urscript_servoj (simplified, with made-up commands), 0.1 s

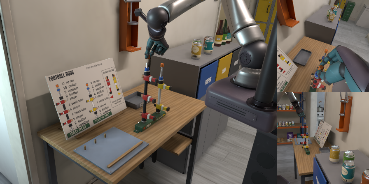R joints 12 41 78 112 103 -98 -4, 443 183 369, 43 9 -90, 21 -98 0, 3, tips 16 34 124, 16 59 125, 7 45 62, -11 43 56, -22 42 51. Torso joints 722. Base. Camera -320 894 652, 69 -60 -41, -64 -77 4
servoj([0.2094, 0.7229, 1.3664, 1.9578, 1.8038, -1.7064, -0.0683])
rq_move(246)
set_thumb([0.016, 0.034, 0.124])
set_index([0.016, 0.059, 0.125])
set_middle([0.007, 0.045, 0.062])
set_ring([-0.011, 0.043, 0.056])
set_little([-0.022, 0.042, 0.051])
set_torso([0.722])
set_base([0.000, 0.000, 0.0000])

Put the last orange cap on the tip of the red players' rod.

servoj([0.1879, 0.7477, 1.3340, 1.9534, 1.7781, -1.6951, -0.0541])
rq_move(255)
set_thumb([0.016, 0.044, 0.121])
set_index([0.018, 0.049, 0.122])
set_ring([-0.010, 0.043, 0.056])
set_little([-0.022, 0.042, 0.052])
